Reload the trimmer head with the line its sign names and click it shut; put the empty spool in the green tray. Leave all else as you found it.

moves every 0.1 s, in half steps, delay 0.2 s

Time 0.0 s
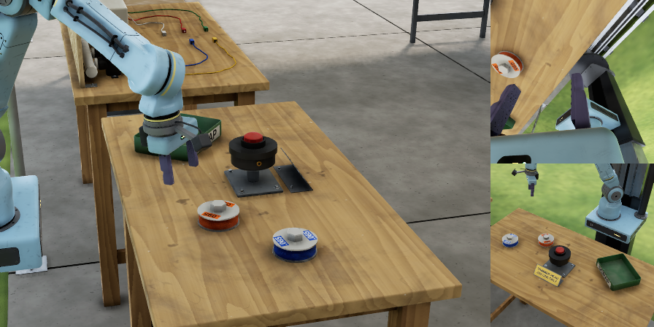C525 R469662578507600500453503412072e402583621

hold
R507498519500494496500
R515494548499486489500
R525488577498480483500
R531486597498474479500
R535484606499470476500
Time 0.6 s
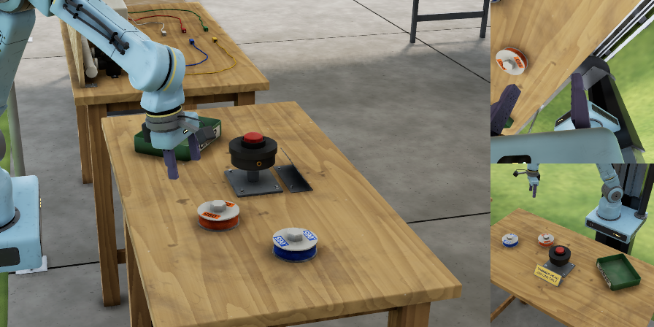C525 R472662585513599500459505409072e400582623

R534484608499470476500
R536486607499470476500
R535486606500470478500
R534486608501470475500
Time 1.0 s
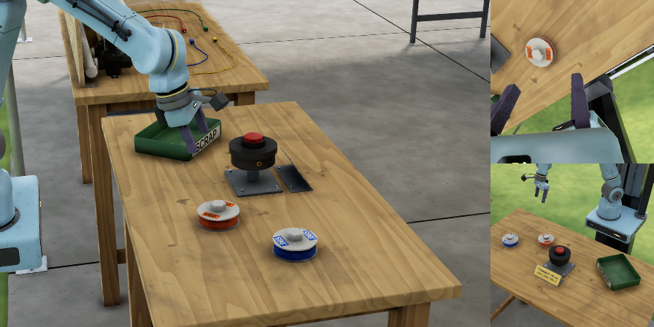C525 R479658608530595503481509402072e394578631

R534488608501470475500
R534488608499470476500
R534488608499470476500e499498507
R531488607499472476500
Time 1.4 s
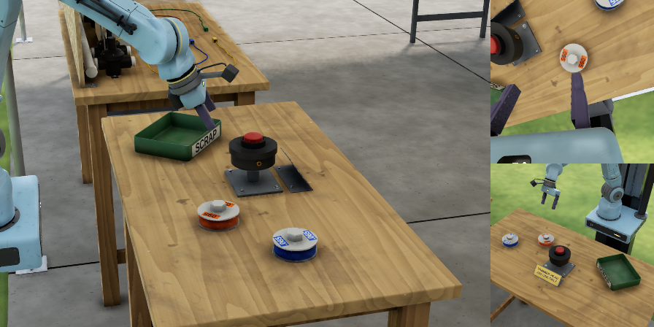C525 R487656631545589512506510401072e390576636

R533490606500472478500
R533494611499470476500
R533496606499470476500
R527502594500474478500
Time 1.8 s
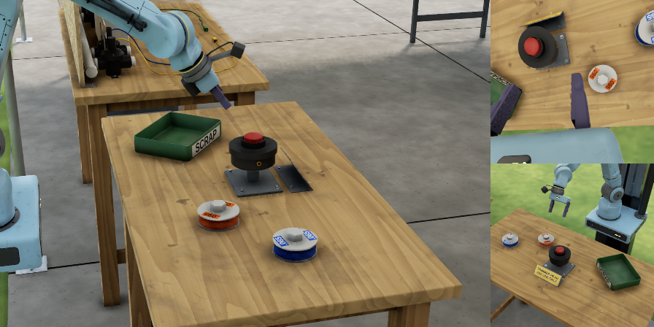C525 R494653655556580522529506404072e392576639

R523512573500478482500
R513512543501486488500
R506506517
hold
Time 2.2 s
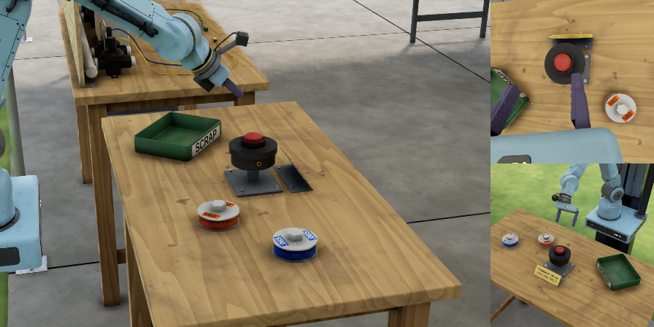C525 R500655673562571533546500411072e398579639

hold
R499500498
hold
R503506501
R518526504
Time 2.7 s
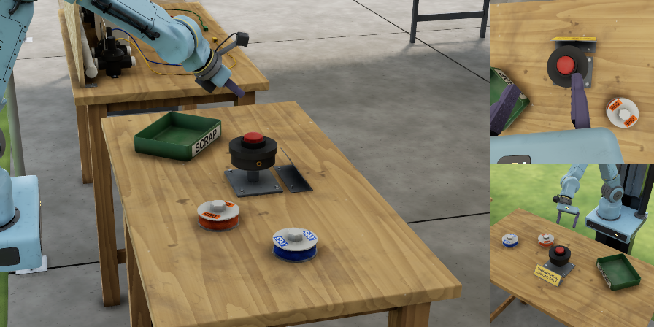C525 R500655674563570534547500412072e399579638

R531550509
R539574512
R535584512
R523576506
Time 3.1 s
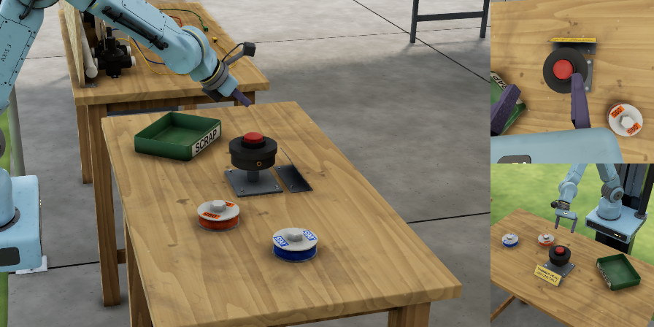C525 R505663676563570534547500412072e405582637

R513558503
R503528501
hold
hold
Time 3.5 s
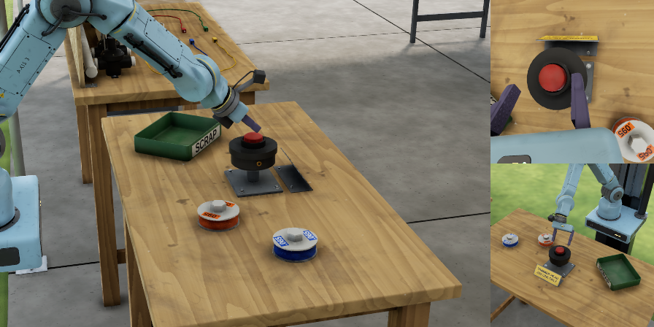C525 R509678677563570534547500412072e418590634

hold
R510516511
R519530520
R516540519
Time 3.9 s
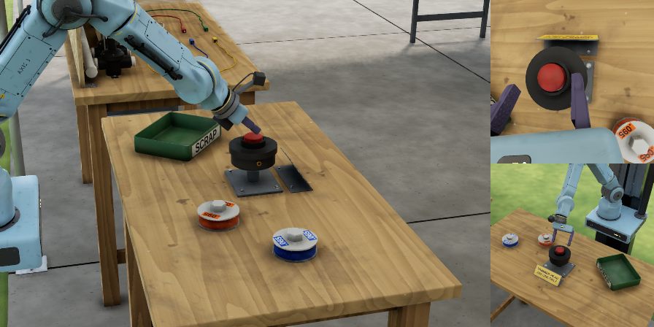C525 R509678677563570534547500412072e418591633

R504536509
R498528505
R496520506
R496512504
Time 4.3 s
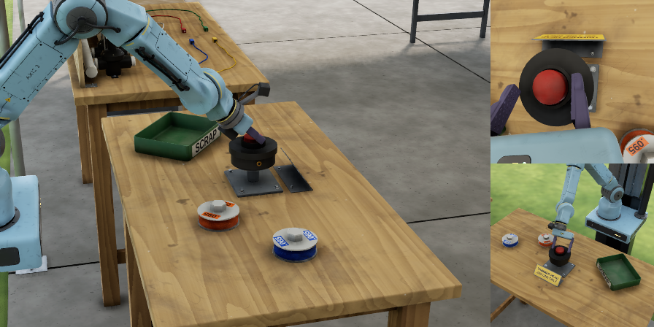C525 R512686681563570534547500412072e424596634

hold
hold
R499500503500500500460
R499500503500498500460
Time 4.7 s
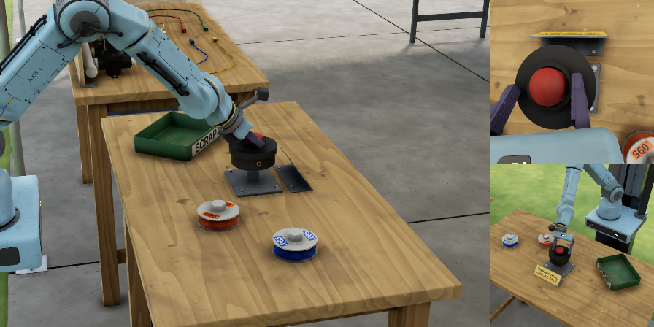C525 R511688681563570533547500412072e426597634

R499500503499498503460
R499500503501500502460
R499500503500500500490
R501500502500500500490
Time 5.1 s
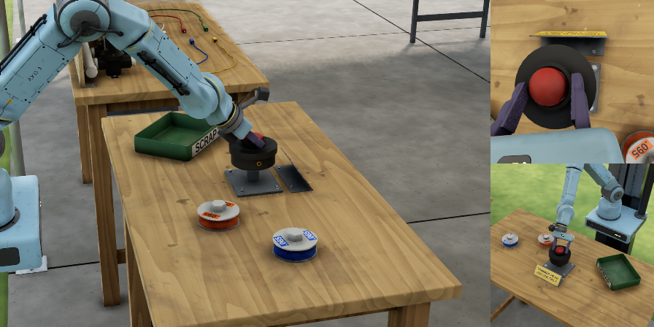C525 R511688681562571533547500412056e426597634

R501498502500500500490
R501486502
R501468502
R499440503
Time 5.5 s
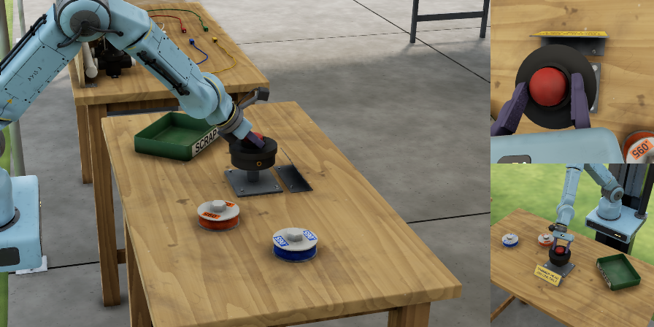C525 R511688681562571533547500412056e426597634

R500434496
R509432478500504500500
R521434452500508500500e470478502
R532456426500510500500e487494479
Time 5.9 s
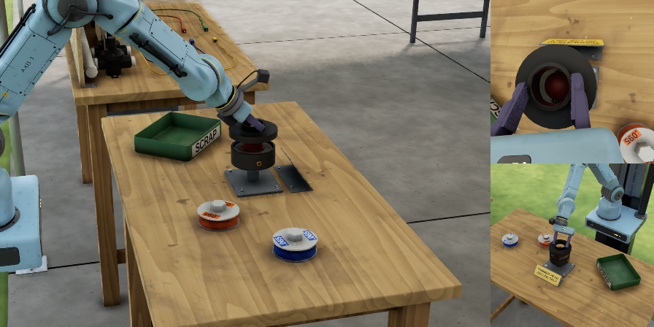C525 R511676681563571533547500412056e420592638

R542480405500510500500
R544514400500512500500
R542542405500512500500
R535570422500512500500
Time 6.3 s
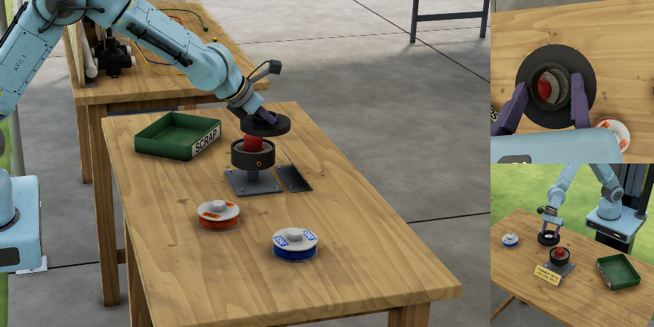C525 R519668664565571528540500409056e416590635

R528590439500512500500
R518602460500512500500
R512608470500512500500
R507602483499510498500
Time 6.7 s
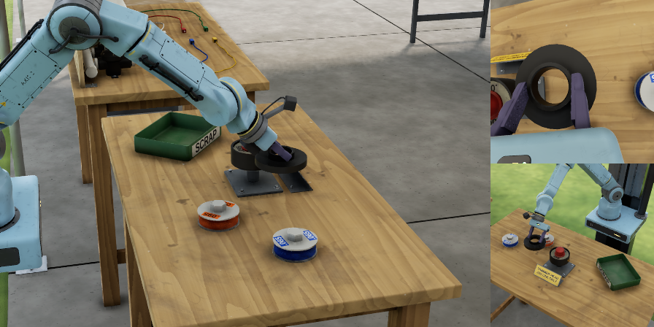C525 R526685648567571523532500405056e425599625

R503588492500510500500
R501562497
R500542500
R499522498
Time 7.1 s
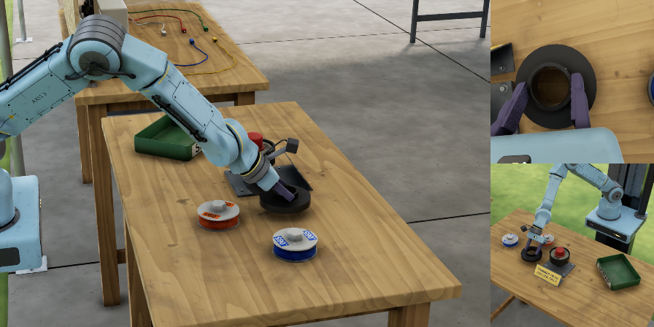C525 R527705645568571517525500403056e435611618

hold
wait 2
R500500500
R500498500500500500510
hold
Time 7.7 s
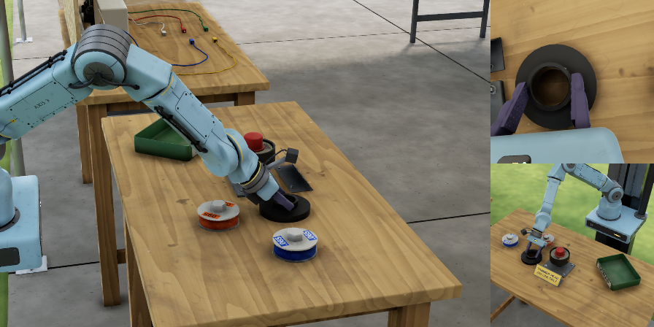C525 R527709645568571517525500403056e437615616

hold
hold
R502496499500500500506
R502478495
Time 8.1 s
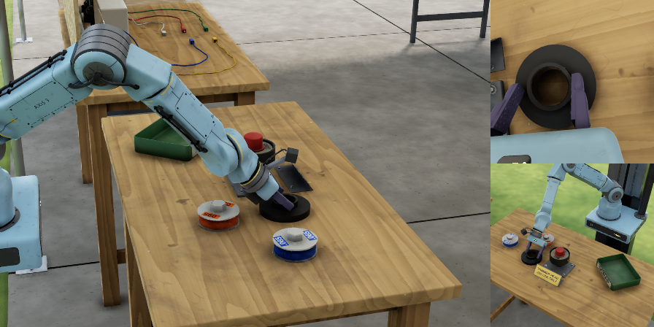C525 R527709645568571517525500403066e437615616

R501456493
R497432499500496500500
R496418509500490500500
R489412523499488503500
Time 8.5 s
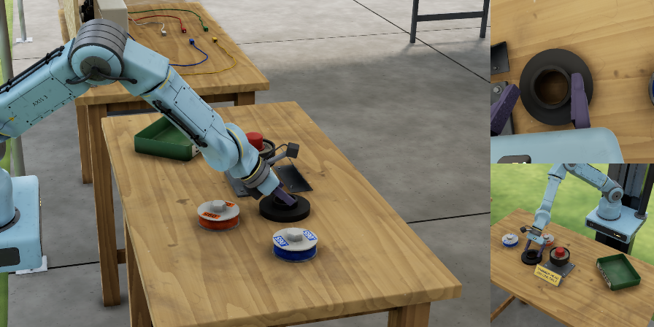C525 R527704644569571517525500403072e435612617

R482414536499490503500
R473422554498490501500
R467436564498488501500
R463454577499488503500
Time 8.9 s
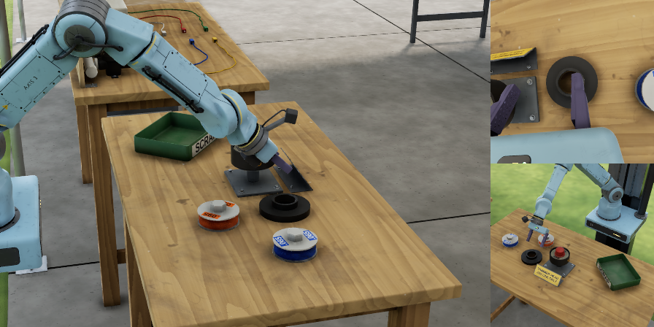C525 R525686648566571522532500405072e427600624

R459472583501488502500
R457488589501488502500
R459502583499490503500
R465514569498492501500
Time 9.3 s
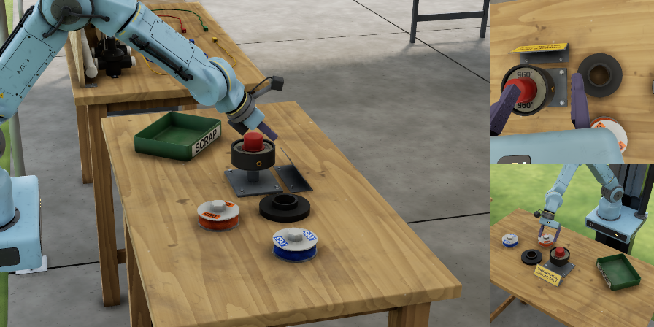C525 R517675664563572528540500408072e419591634

R474518547500494500500
R488512521
R497504508
hold
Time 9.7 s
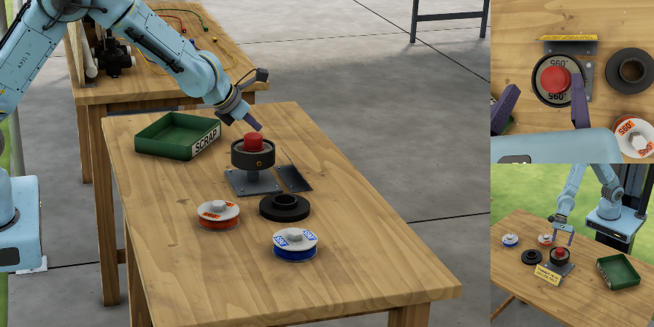C525 R509677679561573531546500411072e417590640

hold
R513518509500498500490
R524536517
R519546515
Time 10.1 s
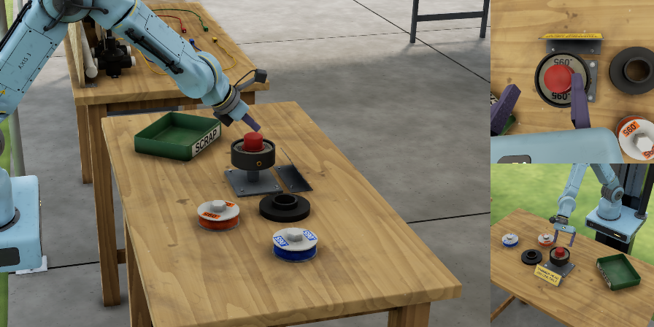C525 R509677680561573532546500411072e417590640

R504544507
R496534504
R496524506
hold
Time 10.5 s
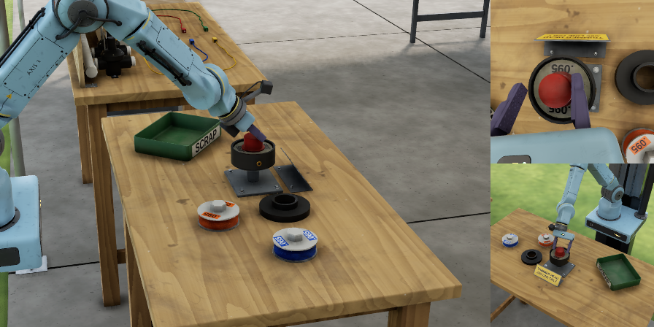C525 R512686683561573532547500412062e425595640

hold
R500500500500500500460
R500500500500500500460
R500500500500500500460
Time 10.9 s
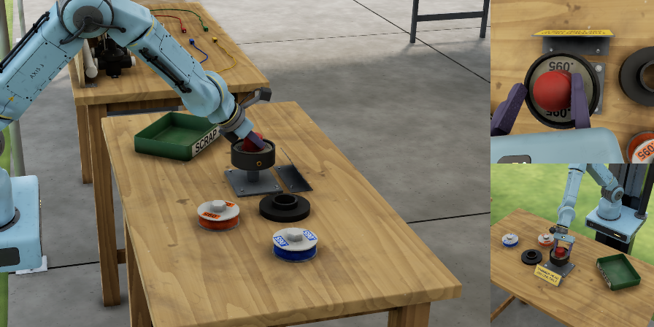C525 R512689683561573532547500412062e426597639

R500500500500500500460
R500500500500500500460
R500500500500500500490
R500500500500500500490
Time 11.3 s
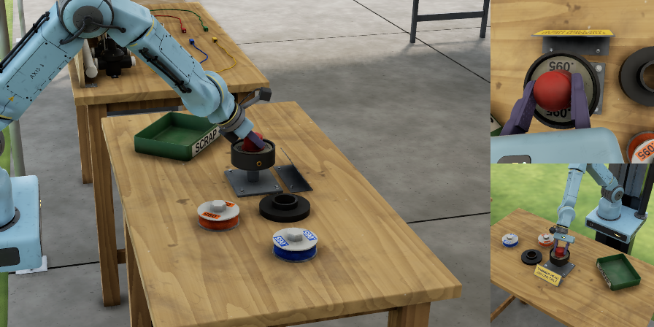C525 R512689683561573532547500412042e426597639

R500498500500500500490
hold
R500496500
R500496500
R500496500
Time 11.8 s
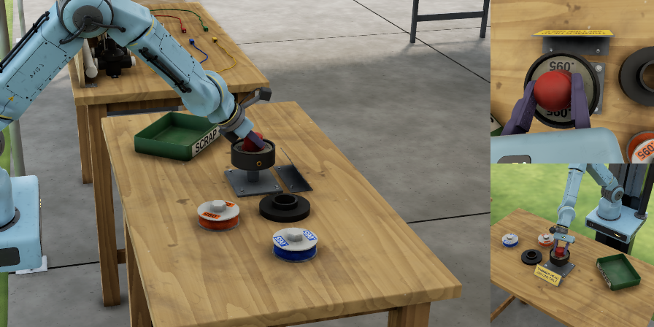C525 R512689683561573532547500412042e426597639

R500496500
R500496500
R500496500
R500496500
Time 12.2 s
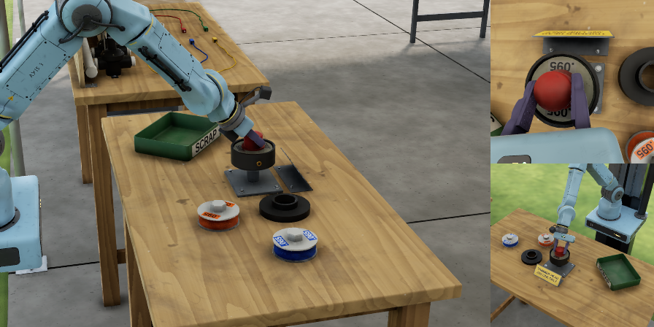C525 R512688683561573532547500412042e426596640

R500496500
R500496500
R500496500
R500494500
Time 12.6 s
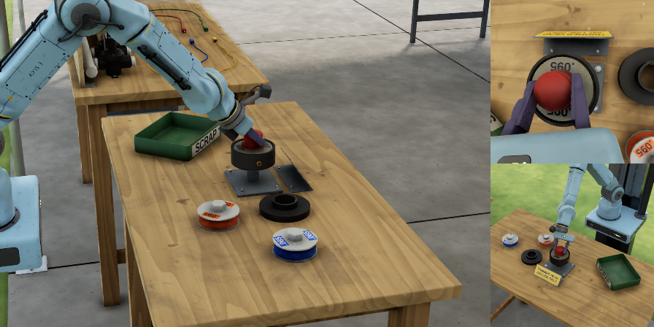C525 R512687683560573532547500412042e425596640

hold
R500496500
R500496500
R500496500
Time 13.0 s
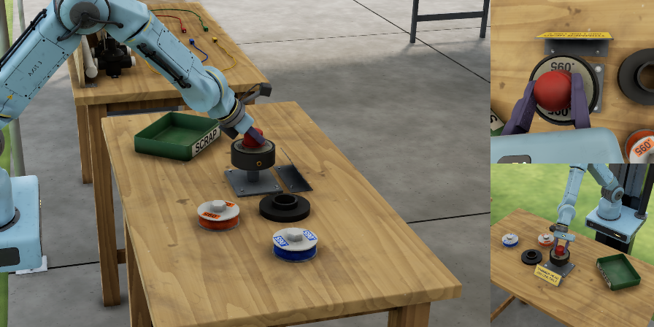C525 R512686684561573532547500412042e425596640

R500496500
R500496500
hold
R500498500
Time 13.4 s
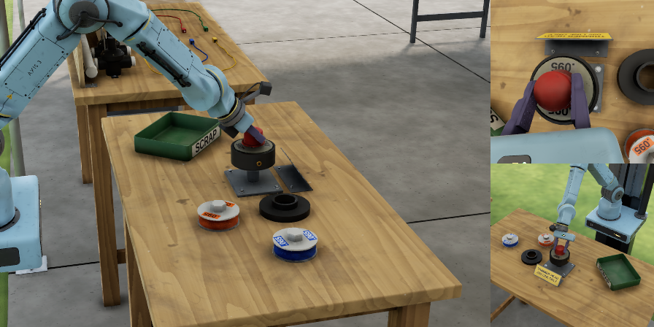C525 R512686684561573532547500412042e424595641

hold
hold
hold
hold
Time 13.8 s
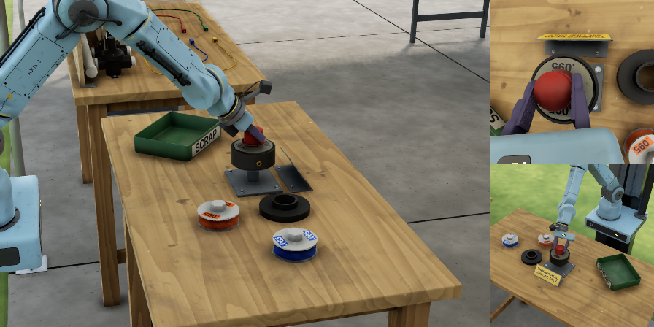C525 R512685683561573532547500412042e424595641

hold
hold
hold
hold
